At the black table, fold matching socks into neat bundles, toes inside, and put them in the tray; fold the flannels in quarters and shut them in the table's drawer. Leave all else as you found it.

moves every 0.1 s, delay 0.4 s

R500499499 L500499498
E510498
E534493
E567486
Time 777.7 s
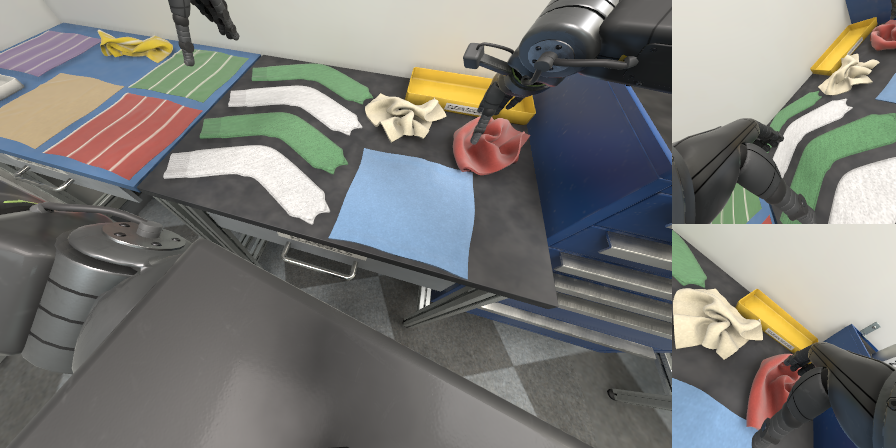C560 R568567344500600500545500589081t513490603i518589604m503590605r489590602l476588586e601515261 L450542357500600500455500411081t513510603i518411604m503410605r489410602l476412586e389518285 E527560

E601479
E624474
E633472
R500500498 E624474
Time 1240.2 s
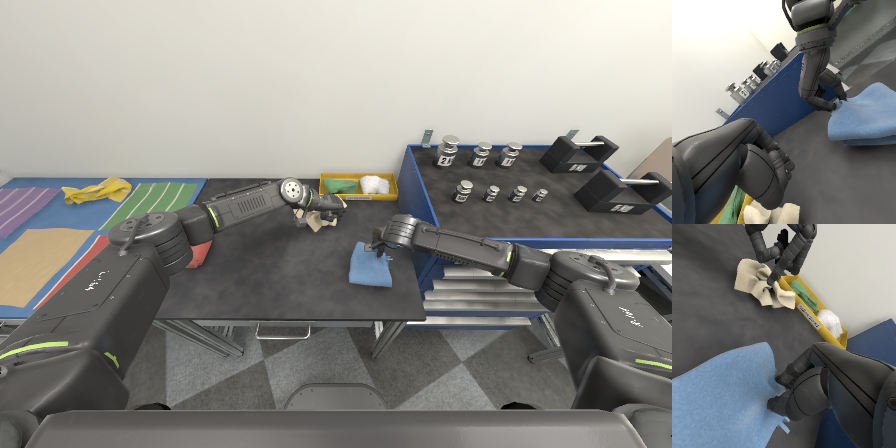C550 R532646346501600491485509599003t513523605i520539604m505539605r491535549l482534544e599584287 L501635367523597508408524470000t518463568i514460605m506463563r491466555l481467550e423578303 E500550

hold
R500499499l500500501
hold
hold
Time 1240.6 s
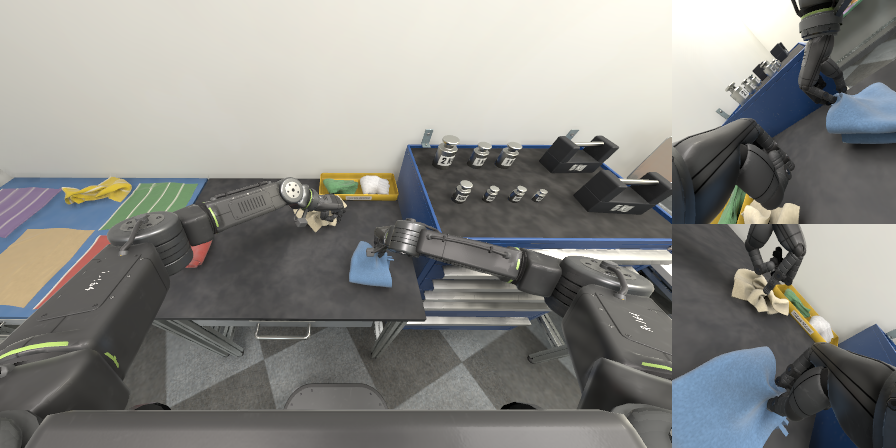C550 R532643345500600497485503599003t513523605i520538604m505539605r492535551l482534546e601584286 L501635367523597508408524470000t518463568i514460605m506463563r491466555l481467550e423578303 E500550

R500501501498500500500
R499503502497500499500
R499507504495500499500r500500501
R498509505494500499500
R498512505493500499500e488500510
R497514505492500499500e487500511
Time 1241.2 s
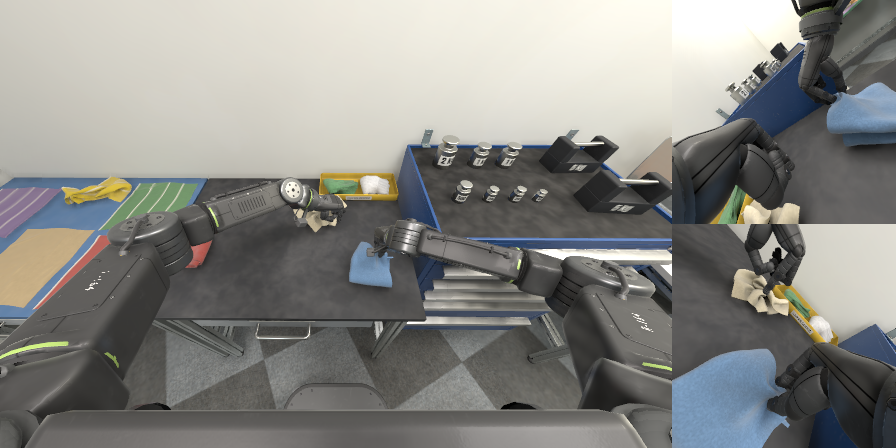C550 R533644345500600495485505599003t513523605i520538604m505539605r492535552l482534547e600584286 L501635367523597508408524470000t518463568i514460605m506463563r491466555l481467550e423578303 E500550

R497516505493500499500
R496516505493500499500
R496516504495500499500
R496514502496500499500
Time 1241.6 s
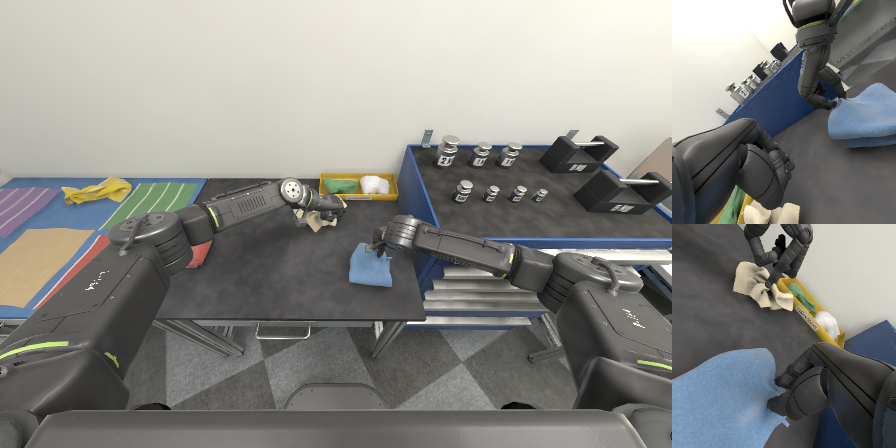C550 R532647347502599489486512598003t513523605i520538604m505539605r492535552l482534547e597584289 L501635367523597508408524470000t518463568i514460605m506463563r491466555l481467550e423578303 E500550

R497510501
hold
hold
hold
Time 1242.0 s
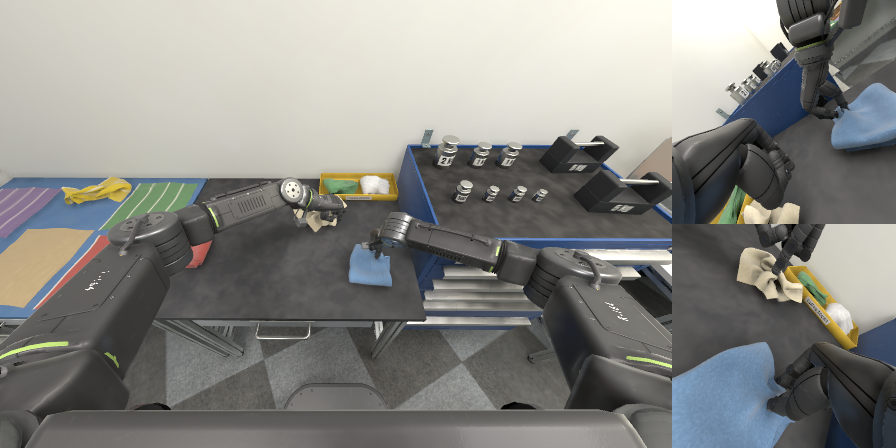C550 R531653348503598481486519597003t513523605i520538604m505539605r492535552l482534547e593586291 L501635367523597508408524470000t518463568i514460605m506463563r491466555l481467550e423578303 E500550

hold
Rt500506498i500501500m501500499l500500501
Rt500503499i501508502m501508501r500500501
Rt500499499i502516502m501516501r500500502l500500501
Rt500498500i500517501m500517501l500500501
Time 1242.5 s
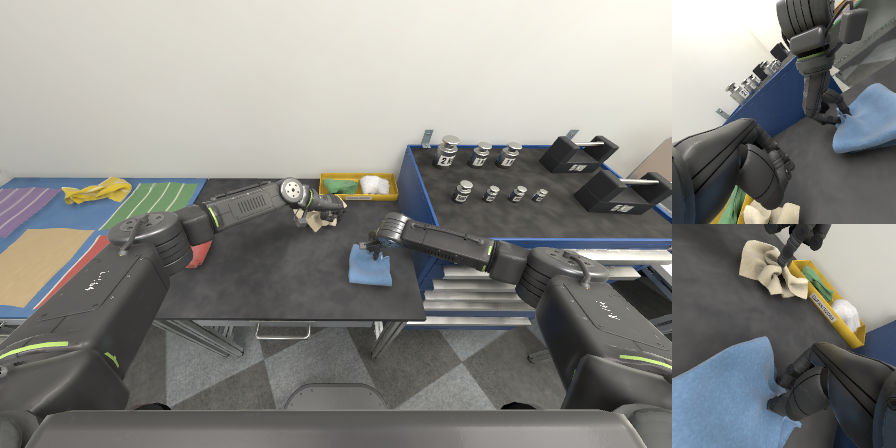C550 R531654349503598480486521597003t513523605i520538604m505539605r492535552l482534547e592586292 L501635367523597508408524470000t518463568i514460605m506463563r491466555l481467550e423578303 E500550

Rt500496500i499516499m499515500l500500501
Rt500497500i498513497m499510499r500500501l500500501
Ri498509498m499507499
Rr500499501
Rt500504500i500506500m500503500l501499501
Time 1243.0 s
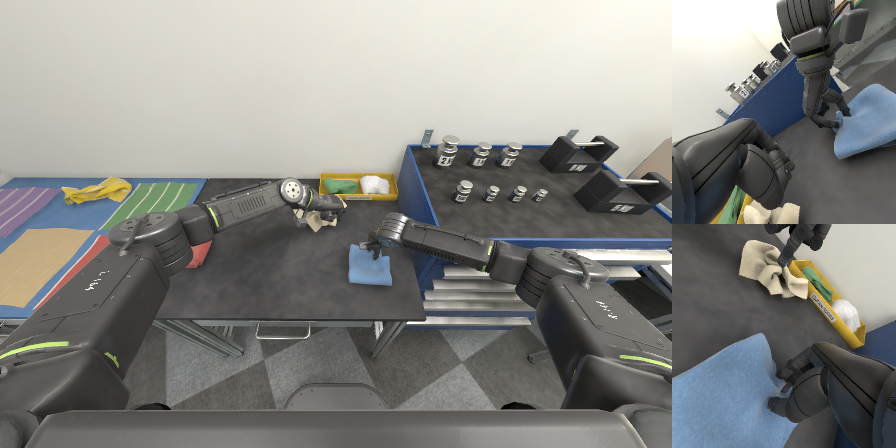C550 R531654349503598480486521597018t513523605i521552606m506554606r492535554l482534548e592586292 L501635367523597508408524470000t518463568i514460605m506463563r491466555l481467550e423578303 E500550

R500499500t500508499i501499501m501497500l501499500
R500499501t501512497i501496501m501494499r500500497l501500498
Rt501512497i500493501m500492499
R500499501
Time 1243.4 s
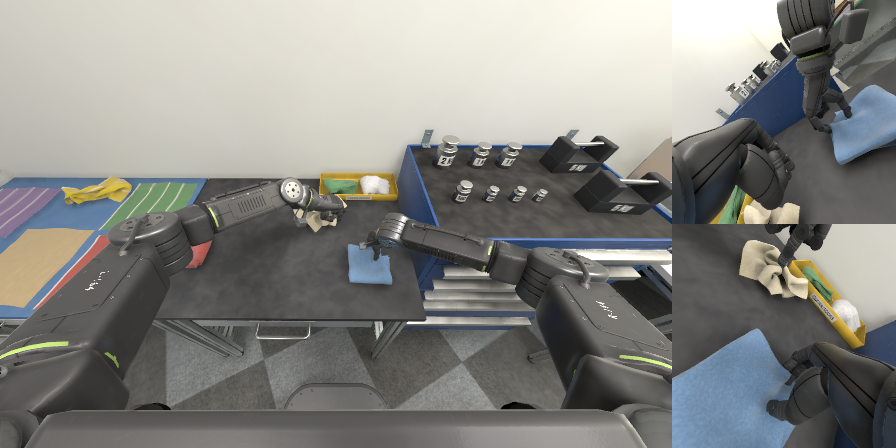C550 R531655349503598480486520597029t513521604i519563604m504562604r492534555l482533549e592586292 L501635367523597508408524470000t518463568i514460605m506463563r491466555l481467550e423578303 E500550

R499497502501500500500r500500498l500500498
R500493502t500500501r500500498
R500489502502500501500t499498501r500500498l500500498
R501487501503500501500t499497501i500501500m501500501r500500498
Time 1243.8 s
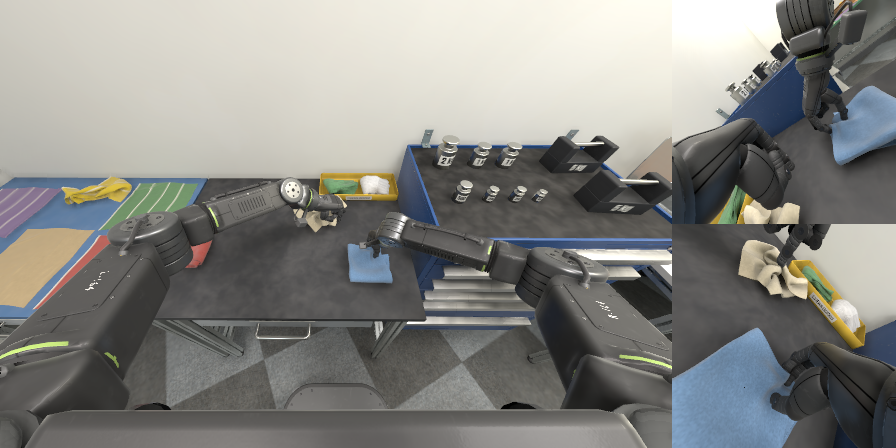C550 R531654349503598480486521597011t514534602i519558605m505556604r492534553l482533547e592586292 L501635367523597508408524470000t518463568i514460605m506463563r491466555l481467550e423578303 E500550

R501485500505499501500t499497501r500501499l500501499
R502483498508499501500t500497501r500501500l500500501
R504481495510498502500r500501501
R506480491512497502500r500500502l500500502
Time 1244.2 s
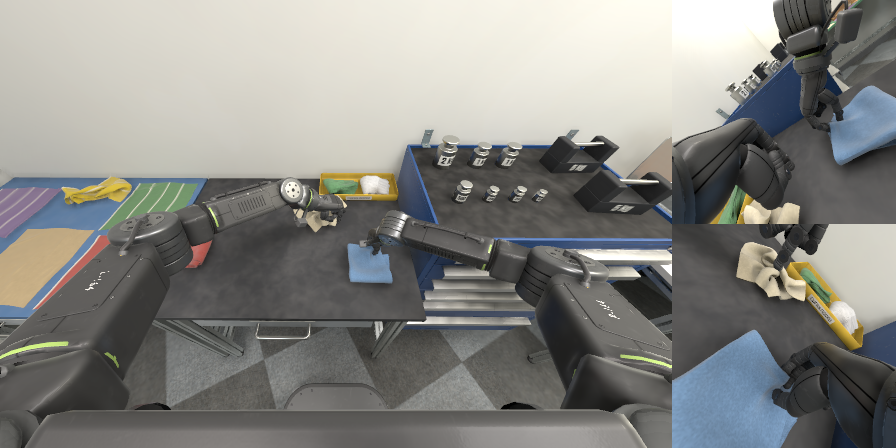C550 R531652350502598481486519597011t513533603i519557605m505555604r492534551l482533545e593586292 L501635367523597508408524470000t518463568i514460605m506463563r491466555l481467550e423578303 E500550

R508478488513496502500t500498500r500500502l500500502
R510476485513496502500m500501500r500500502
R511473483513497502500i500501500e525489481
R510477484510497502500t500491501i501500501m500502501r500499503l501499502
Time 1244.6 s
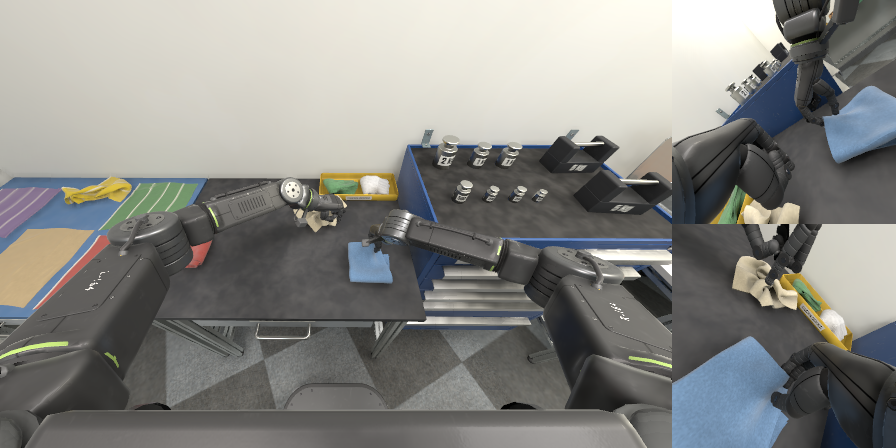C550 R532647350501599490484510598014t513530604i519558605m505556605r492535551l482533546e598584289 L501635367523597508408524470000t518463568i514460605m506463563r491466555l481467550e423578303 E500550

R506485489t500492501m500502501
R502494494503499501500r500500502l500500501
R500498498l500500501
Rm500501500
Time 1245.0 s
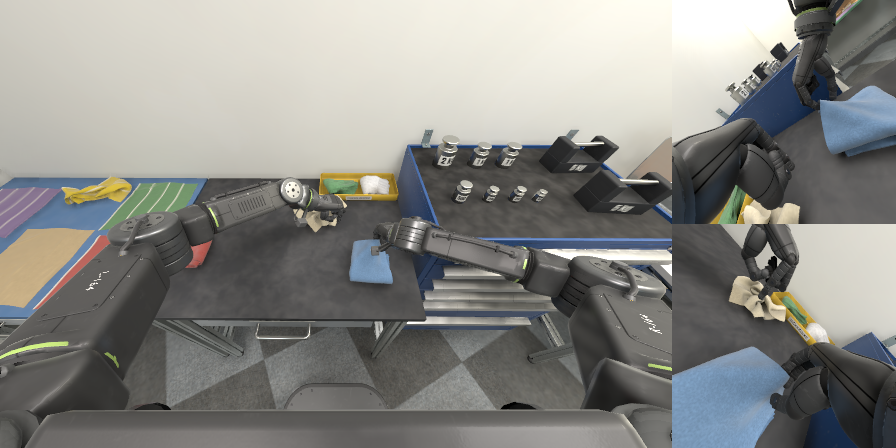C550 R535638345499600506480494598018t513527604i520558605m505557605r492534553l482533548e606582283 L501635367523597508408524470000t518463568i514460605m506463563r491466555l481467550e423578303 E500550

hold
R500500499i499499499m500501500
R502503499499501500500 L499499499
R504507500498502500500
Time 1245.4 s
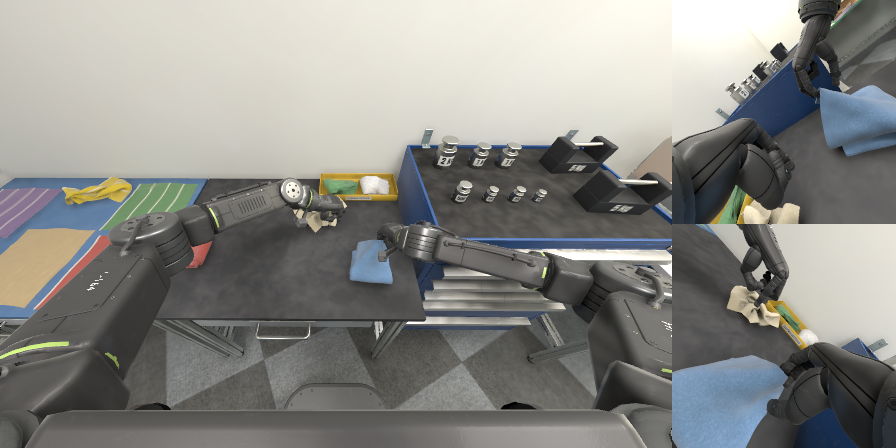C550 R536637344498600509479491597024t513521605i521558606m505558606r492534555l482533550e607581281 L501635367523597508408524470000t518463568i514460605m506463563r491466555l481467550e424578303 E500550

R506510501497502499500
R506512501496503499500
R506513502496503499500
R506514502496504499500
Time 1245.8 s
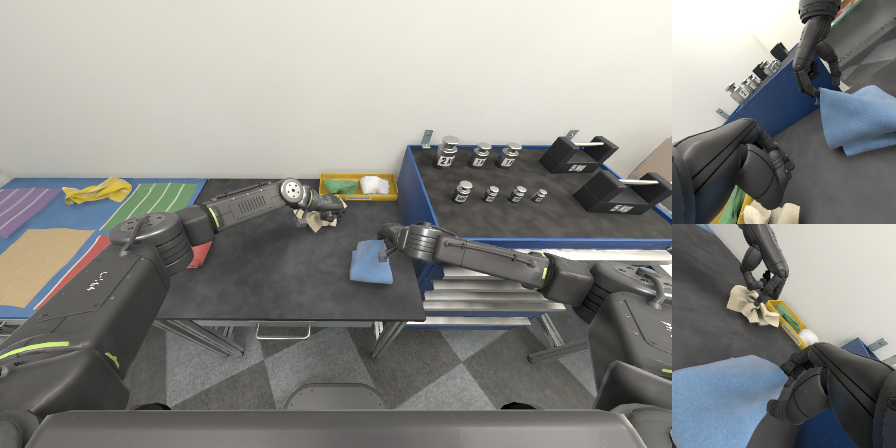C550 R537638344498600508480492598024t513521605i520558605m505558605r492534556l482533550e607581281 L501635367523597508408524470000t518463568i514460605m506463563r491466555l481467550e424578303 E500550

R505514504495503499500
R505515505494503499500
R503515507494502499500
R502515509494501499500
